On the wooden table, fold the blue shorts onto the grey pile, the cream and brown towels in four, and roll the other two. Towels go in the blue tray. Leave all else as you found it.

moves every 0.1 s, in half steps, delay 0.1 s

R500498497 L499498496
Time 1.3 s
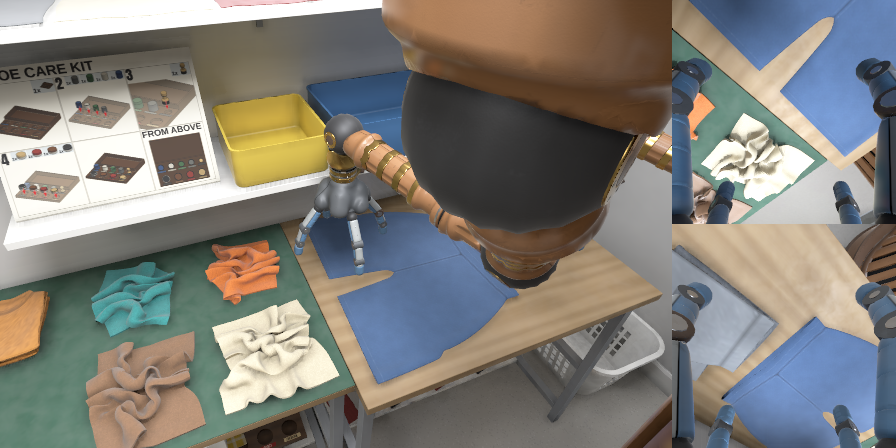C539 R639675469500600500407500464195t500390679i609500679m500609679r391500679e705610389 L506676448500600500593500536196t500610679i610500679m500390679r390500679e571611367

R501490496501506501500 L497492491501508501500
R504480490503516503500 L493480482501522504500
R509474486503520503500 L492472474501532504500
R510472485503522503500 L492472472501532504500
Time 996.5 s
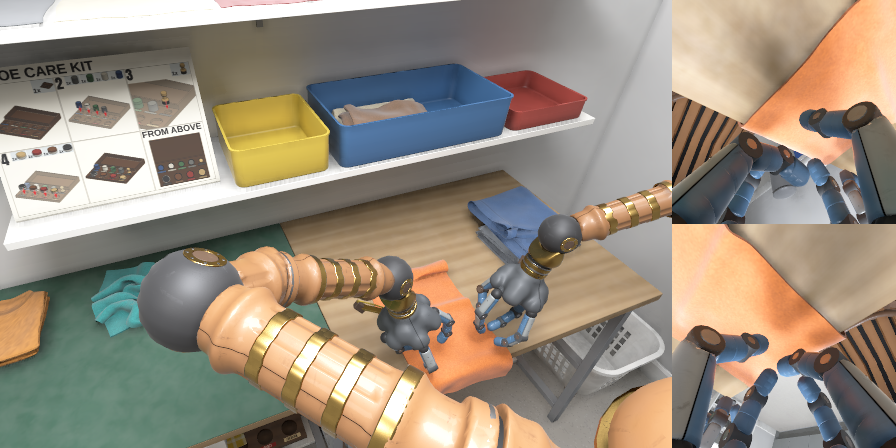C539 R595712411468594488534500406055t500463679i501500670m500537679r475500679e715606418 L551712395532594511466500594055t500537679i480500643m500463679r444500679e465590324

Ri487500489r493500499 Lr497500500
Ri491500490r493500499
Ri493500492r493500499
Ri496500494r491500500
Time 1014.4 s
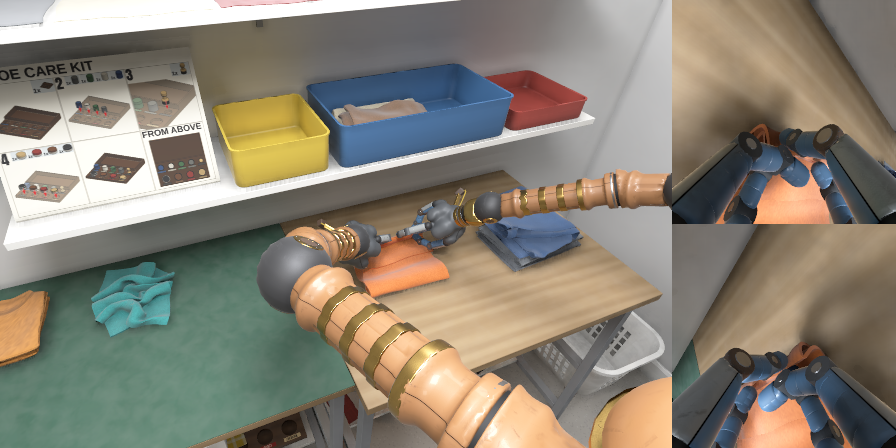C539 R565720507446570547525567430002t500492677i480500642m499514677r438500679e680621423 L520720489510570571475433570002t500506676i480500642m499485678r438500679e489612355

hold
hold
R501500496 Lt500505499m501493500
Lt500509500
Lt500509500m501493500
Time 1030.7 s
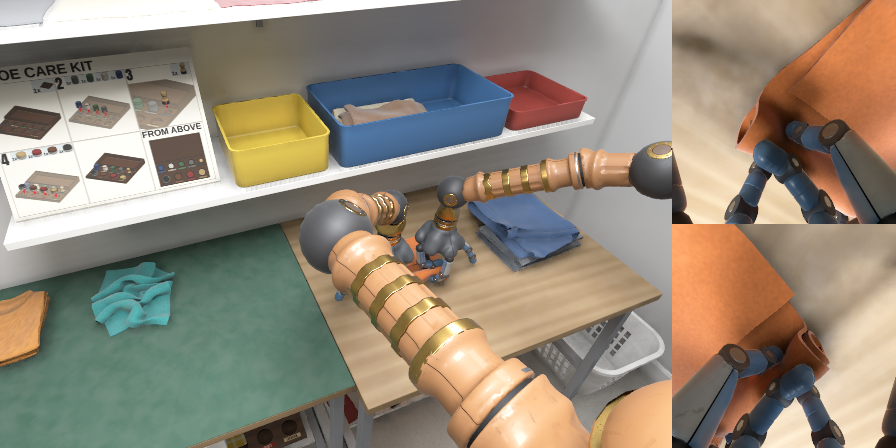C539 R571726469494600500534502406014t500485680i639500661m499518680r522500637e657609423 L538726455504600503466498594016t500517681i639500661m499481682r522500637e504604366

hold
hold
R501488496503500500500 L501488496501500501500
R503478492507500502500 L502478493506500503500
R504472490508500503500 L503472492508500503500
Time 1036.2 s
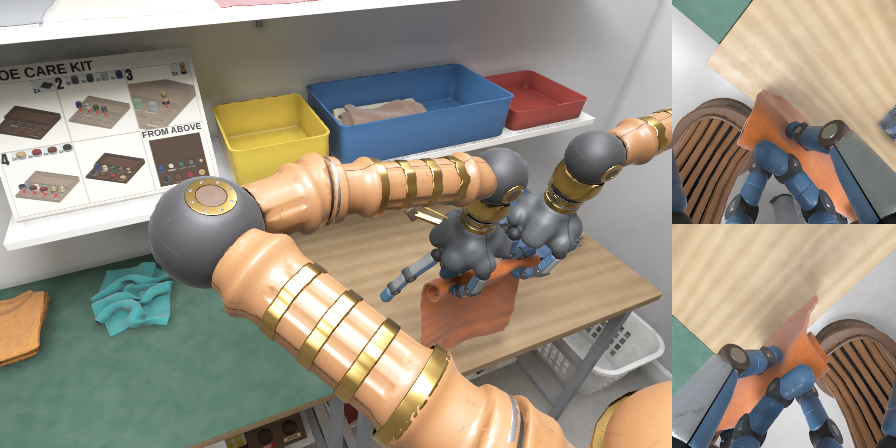C539 R593655407488598517533520408013t500484680i639500661m499517681r522500637e702566416 L559655395498598521467480592014t500516680i639500661m500483681r522500637e472570328

R501500499
hold
hold
hold
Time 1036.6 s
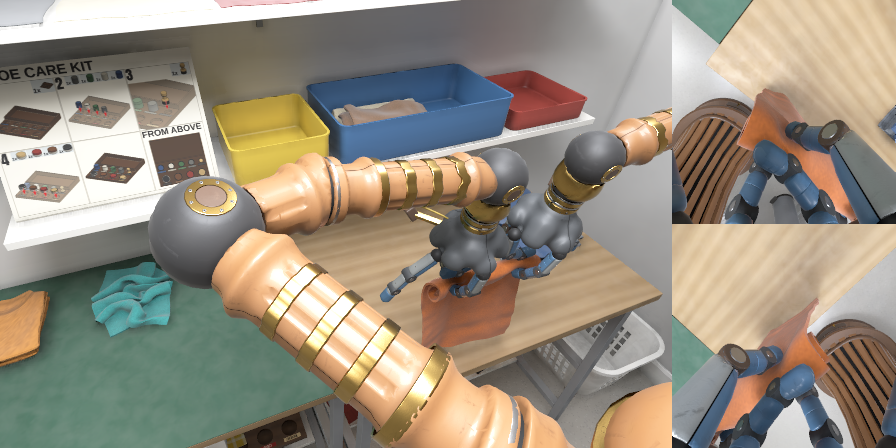C539 R593655407488598517533520408013t500484680i639500661m499517681r522500637e702566416 L559655395498598521467480592014t500516680i639500661m500483681r522500637e472570328

hold
hold
hold
hold
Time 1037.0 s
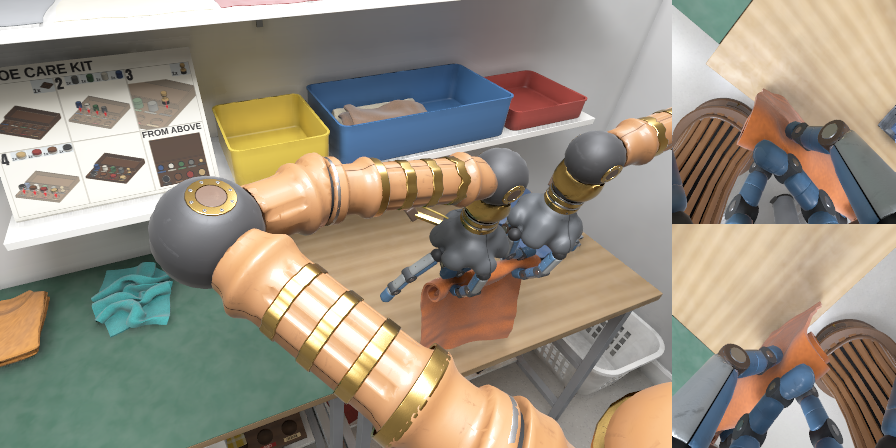C539 R593655407488598517533520408013t500484680i639500661m499517681r522500637e702566416 L559655395498598521467480592014t500516680i639500661m500483681r522500637e472570328

hold
hold
hold
hold
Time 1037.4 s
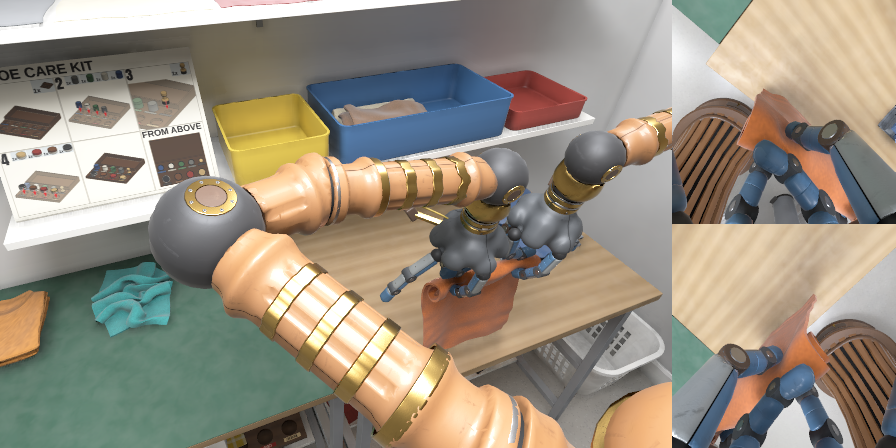C539 R593655407488598517533520408013t500484680i639500661m499517681r522500637e702566416 L559655395498598521467480592014t500516680i639500661m500483681r522500637e472570328

hold
hold
hold
hold
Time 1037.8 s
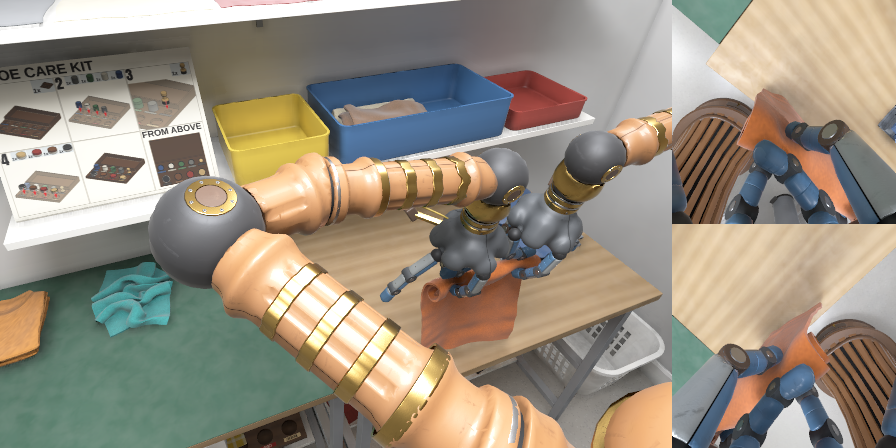C539 R593655407488598517533520408013t500484680i639500661m499517681r522500637e702566416 L559655395498598521467480592014t500516680i639500661m500483681r522500637e472570328

hold
hold
hold
hold
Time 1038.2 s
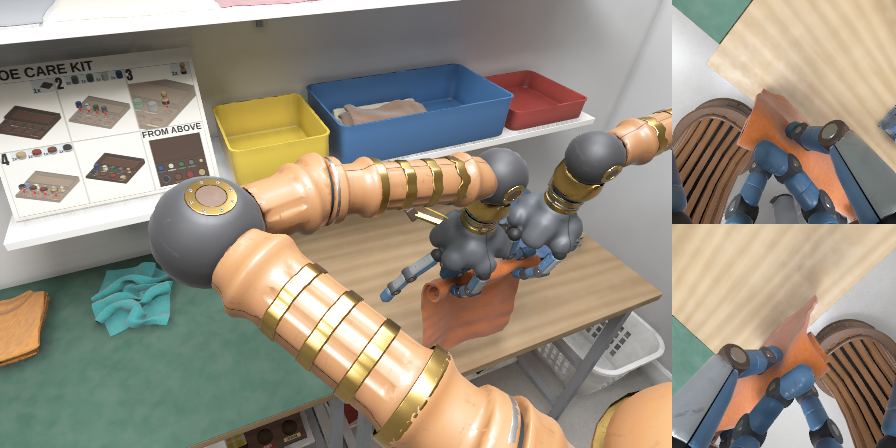C539 R593655407488598517533520408013t500484680i639500661m499517681r522500637e702566416 L559655395498598521467480592014t500516680i639500661m500483681r522500637e472570328

hold
hold
hold
hold
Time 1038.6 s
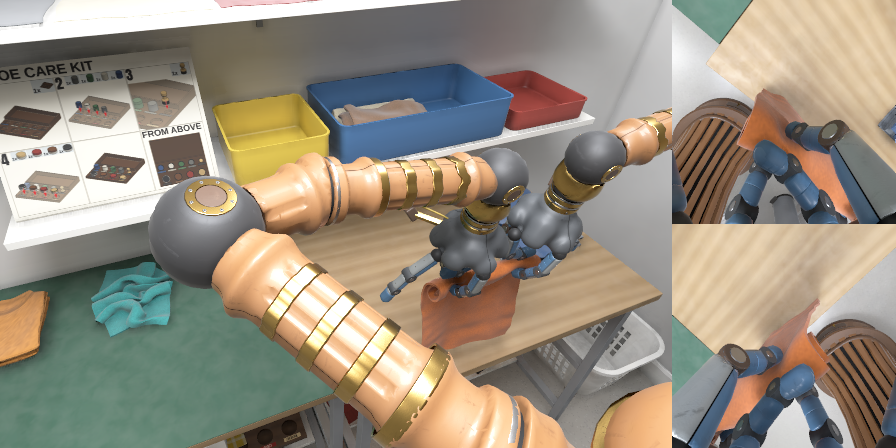C539 R593655407488598517533520408013t500484680i639500661m499517681r522500637e702566416 L559655395498598521467480592014t500516680i639500661m500483681r522500637e472570328

hold
hold
hold
hold
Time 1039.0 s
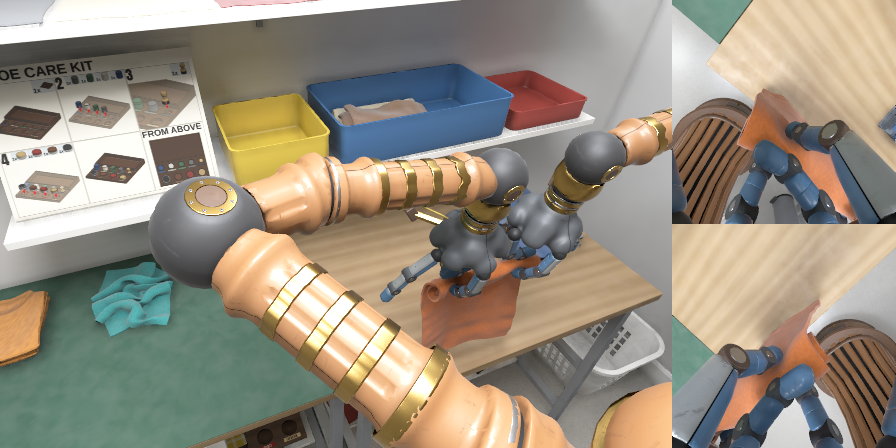C539 R593655407488598517533520408013t500484680i639500661m499517681r522500637e702566416 L559655395498598521467480592014t500516680i639500661m500483681r522500637e472570328

hold
R496504513 L496504513
R490510530 L490510530
R488512537 L487514535
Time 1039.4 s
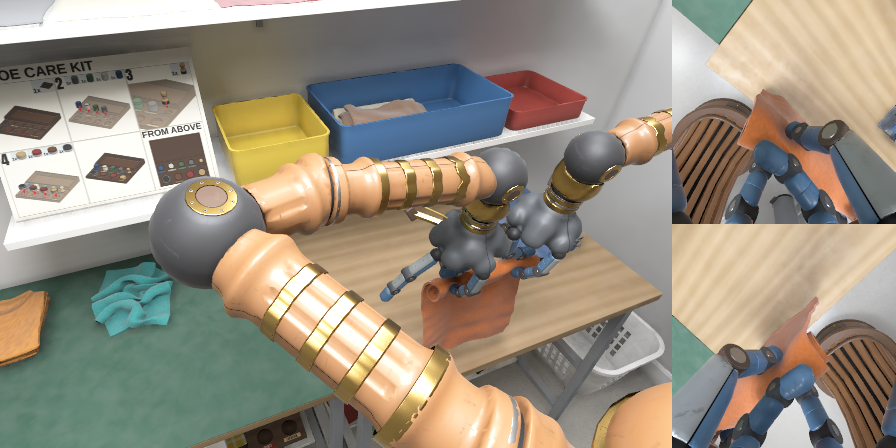C539 R593656409488598517533521408013t500484680i639500661m499517681r522500637e702567416 L559656396498598521467480592014t500516680i639500661m500483681r522500637e472570329

R488514537 L487516535
R487522535 L487522535e505516514
R485530537 L485528537
R487534538e481524510 L487532538
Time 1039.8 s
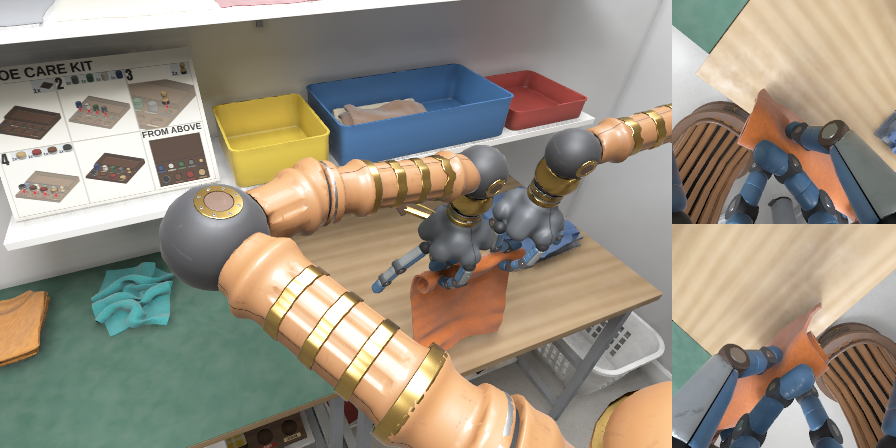C539 R590660417488598517534520408013t500484680i639500661m499517681r522500637e700571418 L556660405498598520467480592014t500516680i639500661m500483681r522500637e473574331

R488534539 L488536539
R487536538 L487538538503500500500
R488540534503500500500 L487538535
R488540534 L487538532
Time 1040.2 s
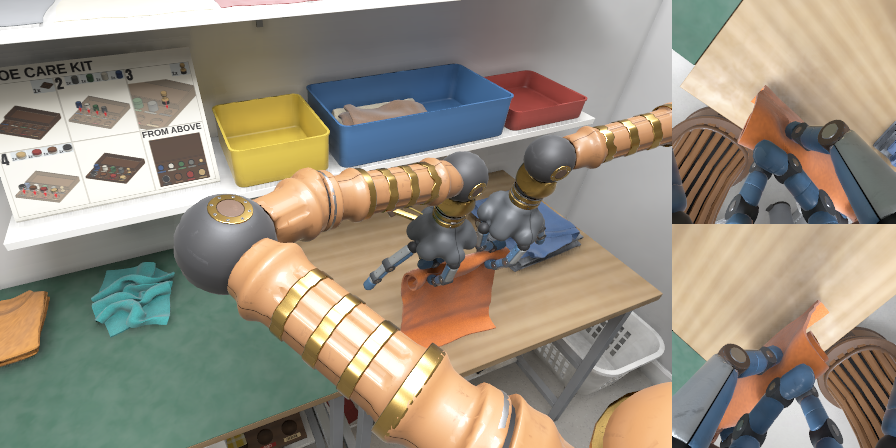C539 R586668427488598517534520408013t500484680i639500661m499517681r522500637e696577420 L552668414498598520467480592013t500516680i639500661m500483681r522500637e474581335

R488538534 L490540532504500501500e511524520
R490540535503500503500 L488540534e511524520
R491538534 L488538534
R490538532 L490538532
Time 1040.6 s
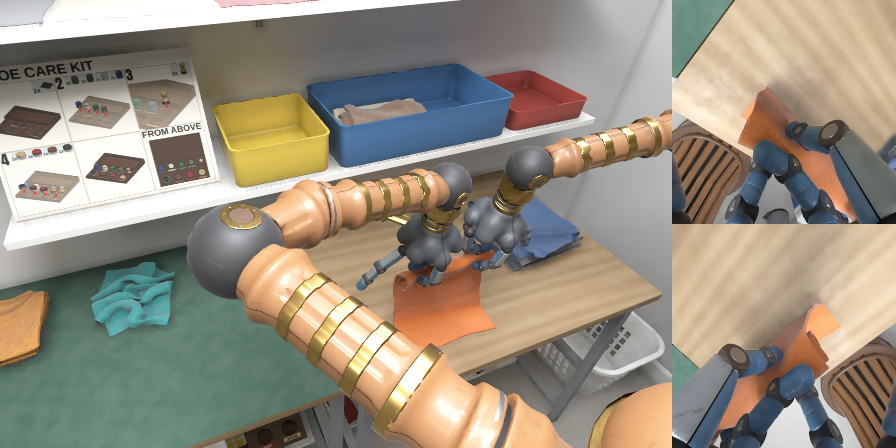C539 R583678435488598518534521408013t500484680i639500661m499517681r522500637e693584422 L549678422498598522467479592013t500516680i639500661m500483681r522500637e475586339

R488540534503500500500e479528507 L488540534
R488538531504500501500e477524505 L488538531504500501500
R490536530 L490536530
R491536528504500501500 L490536527504500501500
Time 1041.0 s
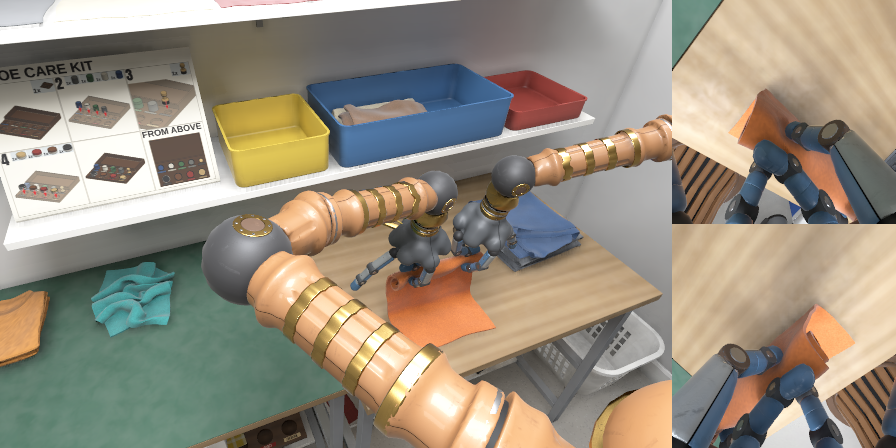C539 R581687443488597519534522408013t500484680i639500661m499517681r522500637e690590423 L546687430497597522467478592013t500516680i639500661m500483681r522500637e477593342

R491536528504500501500 L490536527
R490536527504500501500 L490536530504500501500e511522514
R491536528504502501500 L491536528504500501500
R493536530504502501500 L491534528504500501500
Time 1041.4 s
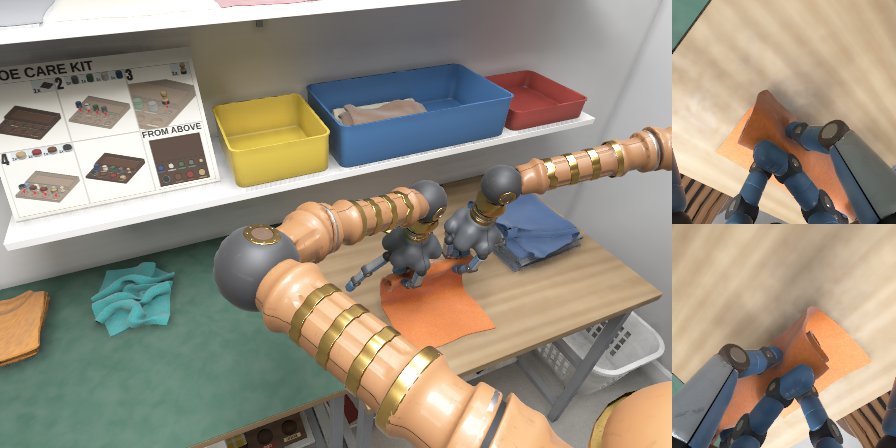C539 R578696450487597521534524409013t500484680i639500661m499517681r522500637e686596424 L544696437497597524467476592013t500516680i639500661m500483681r522500637e479599345

R490536530504500501500e477528503 L488536528504500501500
R488536528 L488538528504500501500
R490536527504500501500 L491536528504500501500
R493534524506500503500 L493532524506498503500
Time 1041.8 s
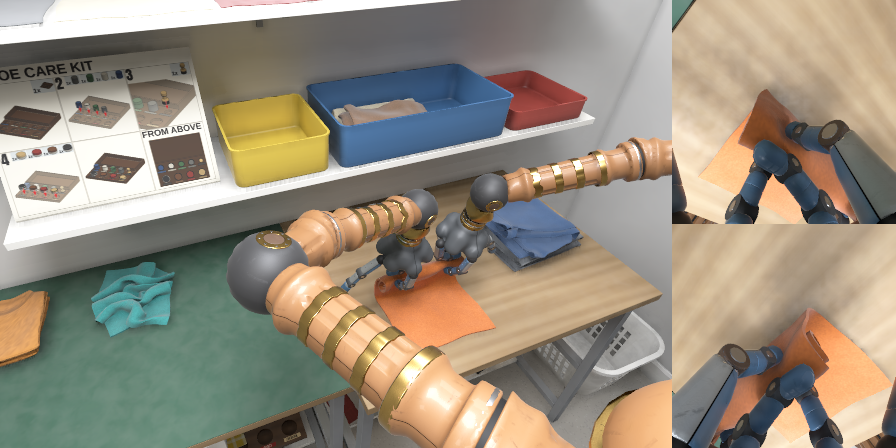C539 R576704457487597522533526409013t500484680i639500661m499517681r522500637e682602424 L541705444496596526468474591013t500516680i639500661m500483681r522500637e482604348

R494528523507500504500 L493530521507500502500
R494528520508500503500 L493528521507500502500
R491530520508500503500e480522500 L493530521508500503500
R493530521506500503500 L493530521508500503500
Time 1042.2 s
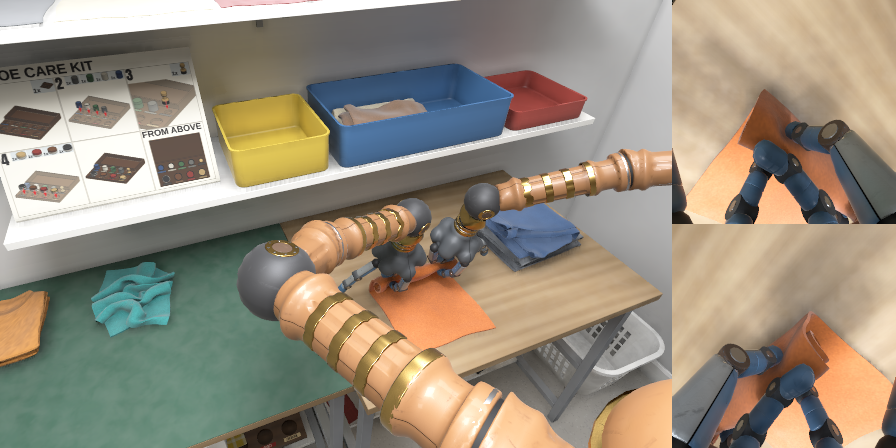C539 R573712463485595526533530410013t500484680i639500661m499517681r522500637e680608424 L539712450495595529468471590013t500516680i639500661m500483681r522500637e484610350

R493530521506500503500 L494530520507500502500e515520513
R494532520508500503500 L493530518507500502500e515520513
R496530516510500504500 L494530517508500503500
R498516510 L497518508
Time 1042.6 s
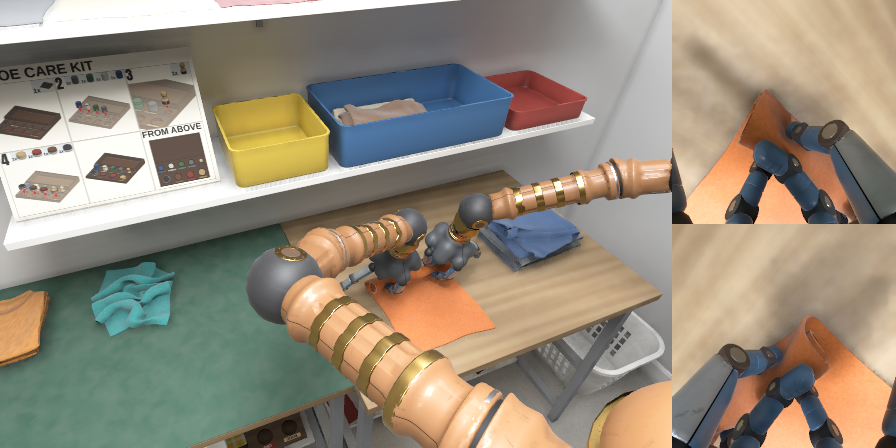C539 R571720468483594531532534412013t500484680i639500661m499517681r522500637e677613424 L537719455493594534469466589013t500516680i639500661m500483681r522500637e486614352

hold
R500498497
R501498496 L501498496501500501500
hold
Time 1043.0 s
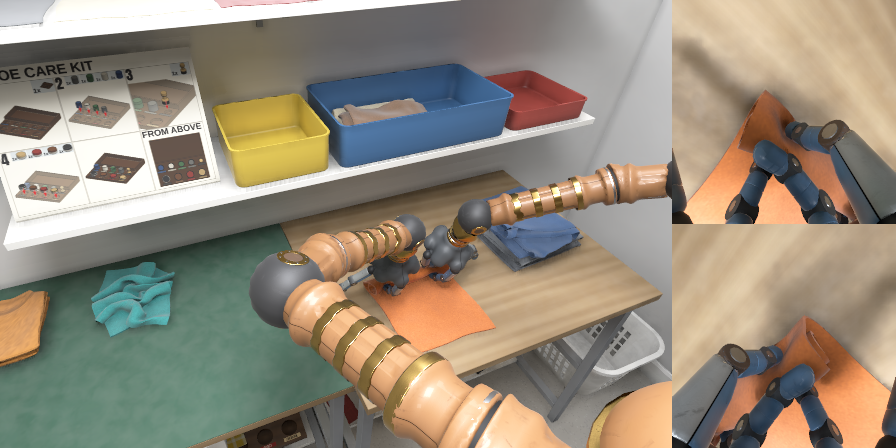C539 R571722469482593533532537413013t500484680i639500661m499517681r522500637e677615424 L537722457493593536469463588013t500516680i639500661m500484681r522500637e486616352

hold
hold
hold
R498502507493500496500 L498504507492500497500
R496506513485500493500 L497506514483500494500
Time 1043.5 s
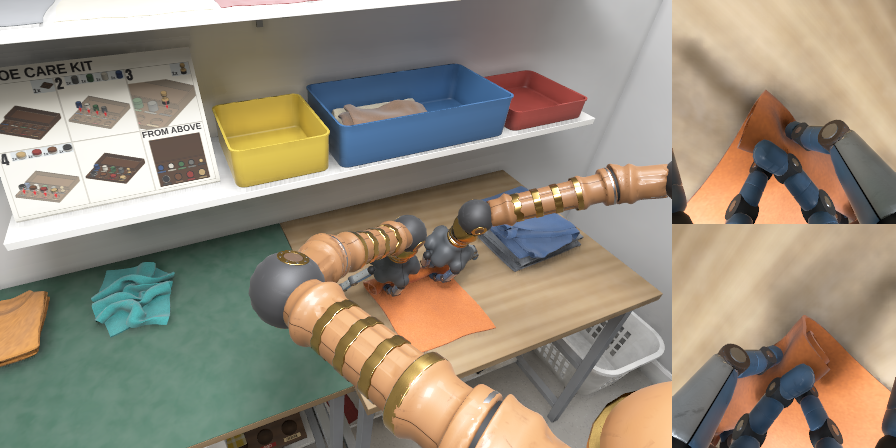C539 R571722469483593532532536412013t500484680i639500661m499517681r522500637e677615424 L537722457492593536469464588013t500516680i639500661m500484681r522500637e486616352

R496504510487500496500e469508497 L497504508487500496500
L501500501
hold
hold
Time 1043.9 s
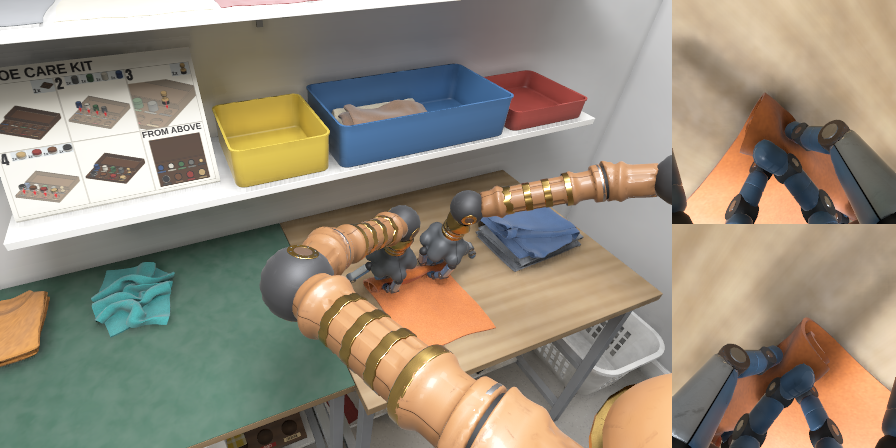C539 R570723471486596525533529410013t500484680i639500661m499517681r522500637e673615424 L536723459495596529468471590013t500516680i639500661m500484681r522500637e490616355

Lt500503498m500493500
Lt500509499
Lt500509499m500493500
Lt500509498m500493500
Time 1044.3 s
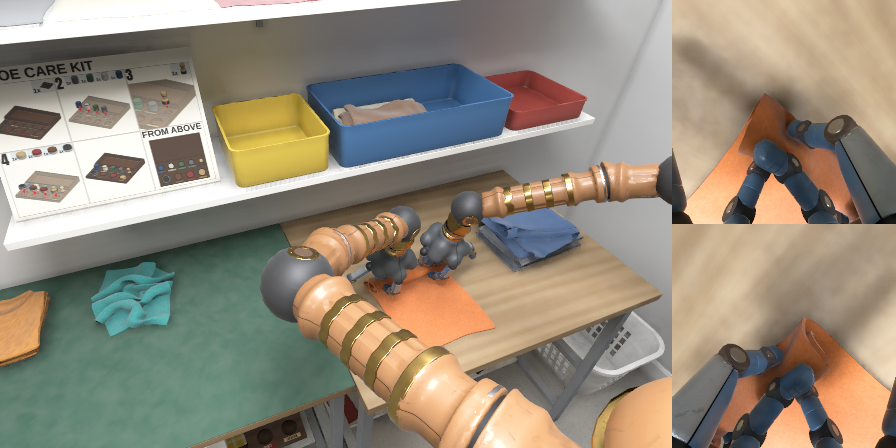C539 R570723471485596526533529410013t500484680i639500661m499517681r522500637e673615424 L536723459495596529468471590024t500521679i639500661m500478681r522500637e490617355

Lt500511499m500493500
Lt500512500m500493500
Lm500493499
hold
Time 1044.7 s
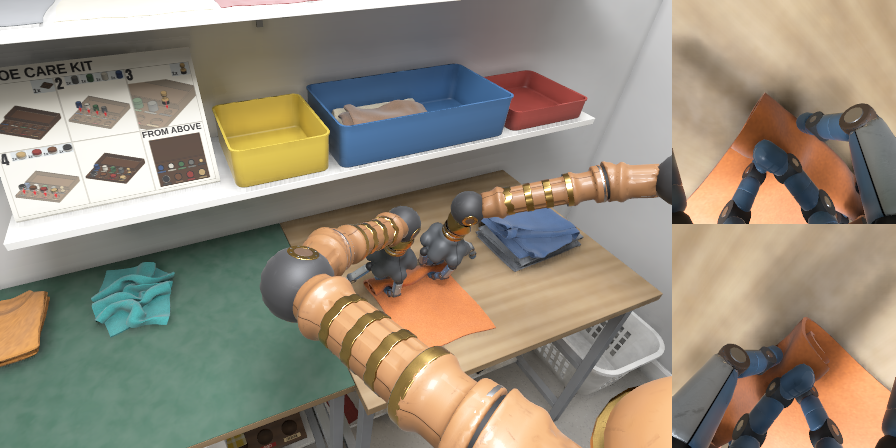C539 R570723471485596526533529410013t500484680i639500661m499517681r522500637e673615424 L536723459495596529468471590045t500535678i639500661m500471681r522500637e490617355

Lm500498498
Lm500499499
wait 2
Rt500491499m501507500
hold
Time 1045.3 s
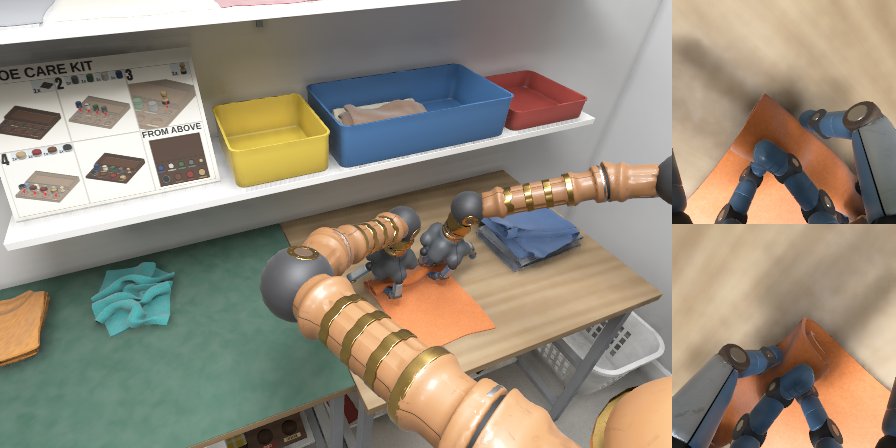C539 R570723471485596526533529410013t500484680i639500661m499517681r522500637e673615424 L536723459495596529468471590050t500537679i639500661m500468679r522500637e490617355

Rt500491499m501507500
Rt500491498m500507500
Rt500489499m500507500
Rt500489500m500507500
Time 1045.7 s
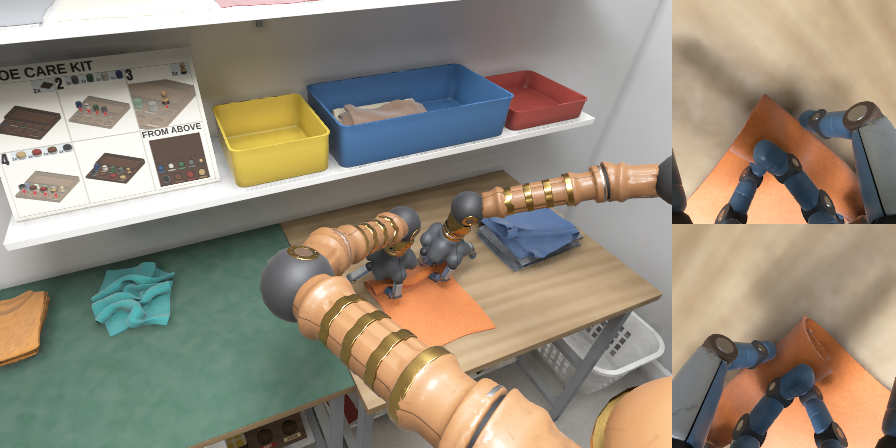C539 R570723471485596526533529410031t500473679i639500661m500524681r522500637e673615424 L536723459495596529468471590050t500537679i639500661m500467679r522500637e490617355

Rm500507500
Rm500504499
Rm500502498
hold
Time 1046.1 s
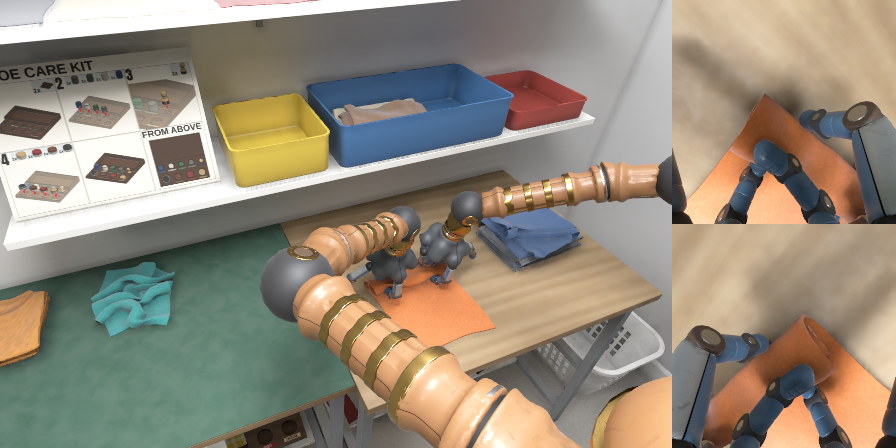C539 R570723471485596526533529410050t500463679i639500661m500532680r522500637e673615424 L536723459495596529468471590050t500537679i639500661m500467679r522500637e490617355

hold
hold
R501488499497500500500 L500486497499500499500
R501476496496500499500 L501474499496500499500
R501470496496500499500 L501470499496500499500
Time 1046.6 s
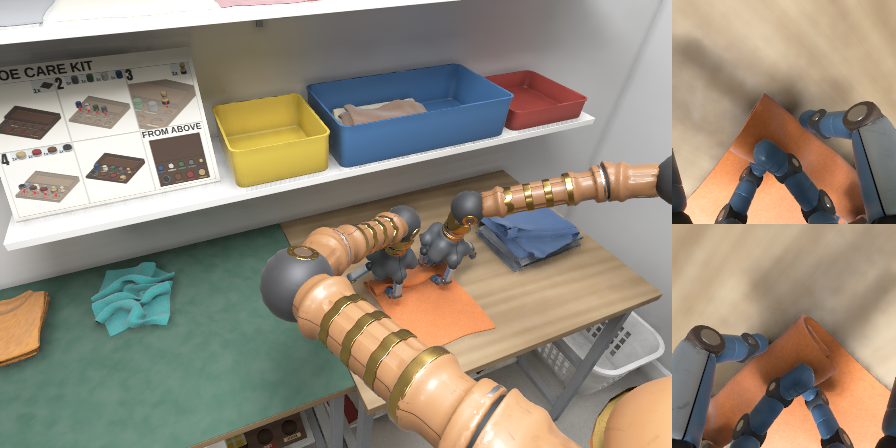C539 R570722471486596525533528410050t500463679i639500661m500533679r522500637e673615424 L536722459495596529468472590050t500537679i639500661m500467679r522500637e490616354

R501470496496500499500 L503472494496500499500
R504470490496500499500 L504472487494500497500
R507472482494500497500 L507472482493500498500
R509472477492500497500e499486501 L507472479493500498500e504484507
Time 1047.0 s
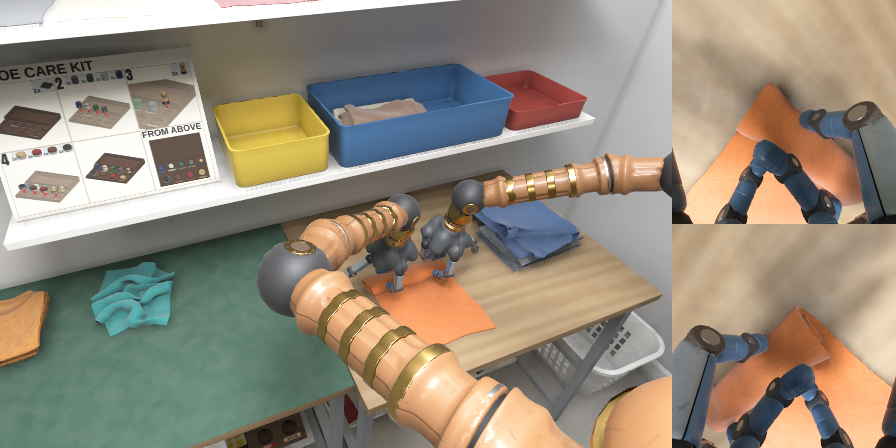C539 R571716470487597522533525409050t500463679i639500661m500533679r522500637e674611424 L537716457497597525467475591050t500537679i639500661m500467679r522500637e489613354

R506472477492500497500 L509472477492500497500
R507472479493500498500 L507472479492500497500
R507474479493500498500 L507474482493500498500
R504484487 L504484487496500499500
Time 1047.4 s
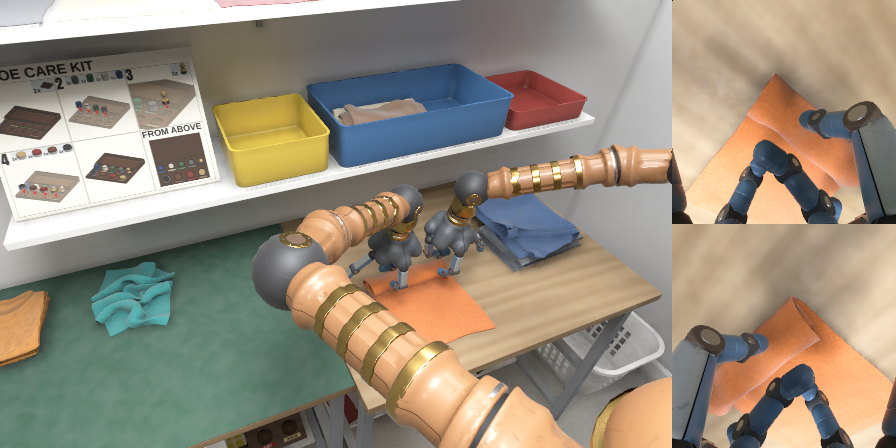C539 R573710465488598516533519408050t500463679i639500661m500533679r522500637e676607424 L538710453498598520467481592050t500537679i639500661m500467679r522500637e488609354

R501494496499500499500 L503494494
hold
hold
hold
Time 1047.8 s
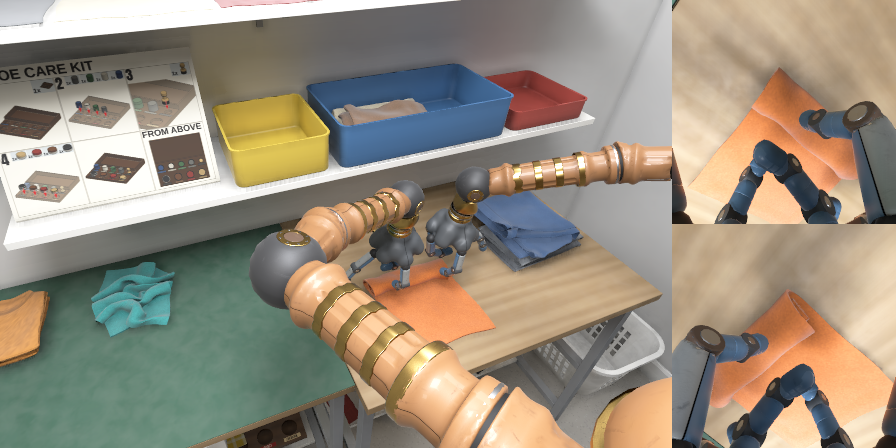C539 R573708464489598514533517407050t500463679i639500661m500533679r522500637e676607424 L539708451499598518467483593050t500537679i639500661m500467679r522500637e487608353

R503498497
Lt500498500m500498500
R501498499
hold
hold
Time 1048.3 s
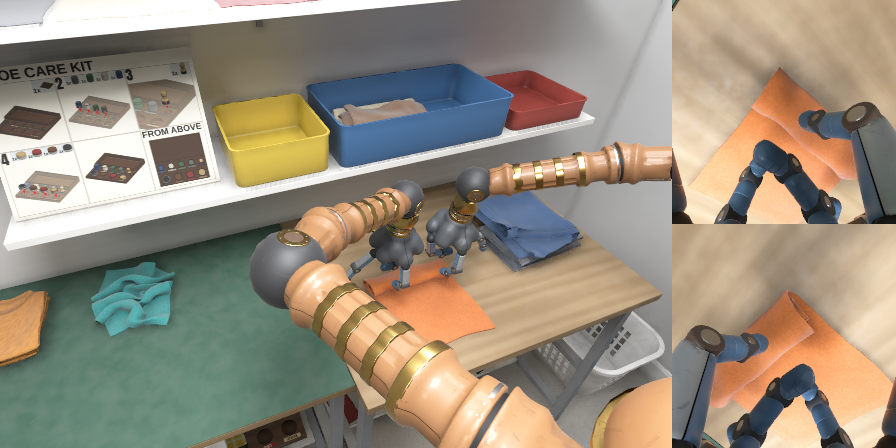C539 R573708464489598514533517407050t500463679i639500661m500533679r522500637e676607424 L539708451499598518467483593050t500535678i639500661m500466679r522500637e487608353

hold
hold
hold
hold
hold
hold
Rt500503500m500502500
hold
Rt500502500
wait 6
R517502475496500499500 L509502472496500499500
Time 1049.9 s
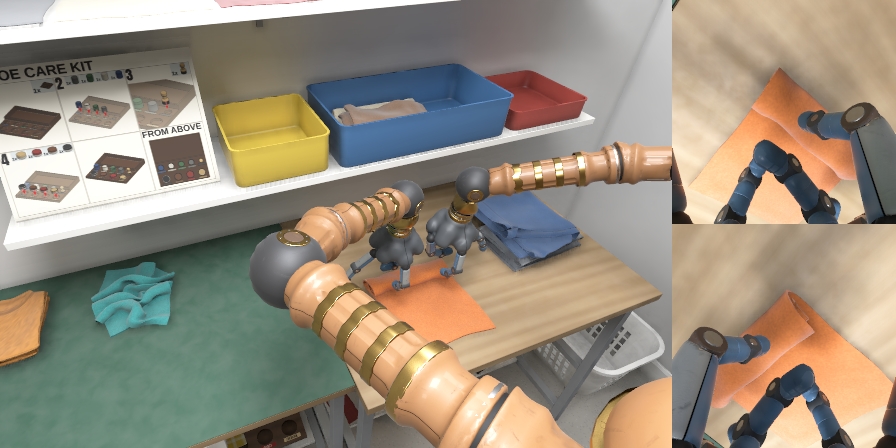C539 R573708464489598514533517407050t500465679i639500661m500534679r522500637e676607424 L539708451499598518467483593050t500535678i639500661m500466679r522500637e487608353

R535506450492500497500e525500500 L518506444493500498500e490502490
R540506441492500497500e528498500 L519506434492500497500e487500487
R540506441492500497500e530502499 L521504435492500497500e489502489
R540508444492500497500 L519508437492500497500
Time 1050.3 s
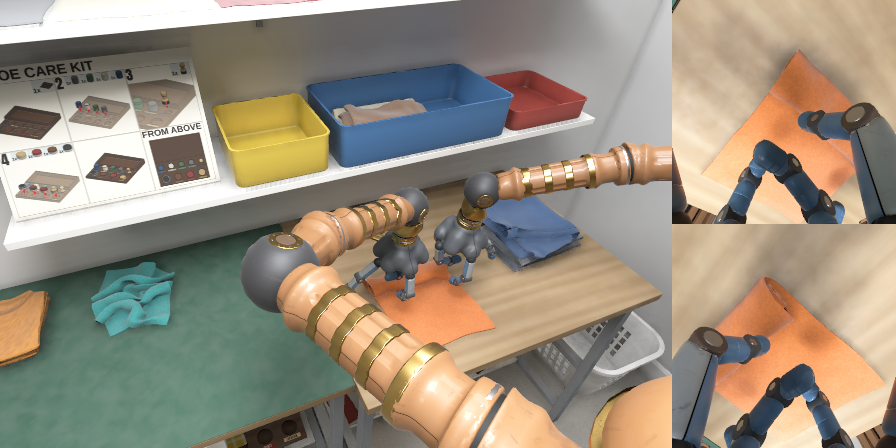C539 R579710455491599510533513407050t500465679i639500661m500534679r522500637e682605424 L542710442500599514467487593050t500535678i639500661m500466679r522500637e484607351

R540508444492500497500 L521510438490500496500
R540508444490498496500 L519508437490500496500
R540508444490498496500e524504496 L521508435490500496500e490504490
R539508442490500496500e527502496 L521508435489500497500
